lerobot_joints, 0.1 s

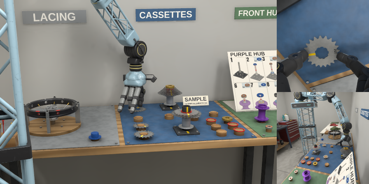R joints -74 94 -33 63 59 40 156, 486 635 19, 0 0 -100, -67 -75 0, 66, tips 0 -46 172, 30 125 157, 0 43 173, -30 125 157. Torso joints 926. Base. Camera -48 -920 489, 32 92 -24, 94 -33 -2
{"j1.pos": -74.2, "j2.pos": 93.5, "j3.pos": -33.3, "j4.pos": 62.7, "j5.pos": 59.4, "j6.pos": 39.5, "j7.pos": 155.9, "grip.pos": 44, "thumb_x.pos": 0.0, "thumb_y.pos": -46.5, "thumb_z.pos": 171.9, "index_x.pos": 30.3, "index_y.pos": 124.5, "index_z.pos": 157.2, "middle_x.pos": 0.0, "middle_y.pos": 43.2, "middle_z.pos": 173.3, "ring_x.pos": -30.3, "ring_y.pos": 124.9, "ring_z.pos": 156.9, "t1.pos": 926.1, "forward.pos": 0.0, "left.pos": 0.0, "turn_left.pos": 0.0}

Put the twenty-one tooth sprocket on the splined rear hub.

{"j1.pos": -74.1, "j2.pos": 94.0, "j3.pos": -33.2, "j4.pos": 62.2, "j5.pos": 59.4, "j6.pos": 39.6, "j7.pos": 156.2, "grip.pos": 32, "thumb_x.pos": 0.0, "thumb_y.pos": -40.9, "thumb_z.pos": 164.9, "index_x.pos": 30.3, "index_y.pos": 124.8, "index_z.pos": 157.3, "middle_x.pos": 0.0, "middle_y.pos": 41.8, "middle_z.pos": 171.2, "ring_x.pos": -30.3, "ring_y.pos": 124.9, "ring_z.pos": 157.0, "t1.pos": 925.9, "forward.pos": 0.1, "left.pos": 0.0, "turn_left.pos": 0.0}
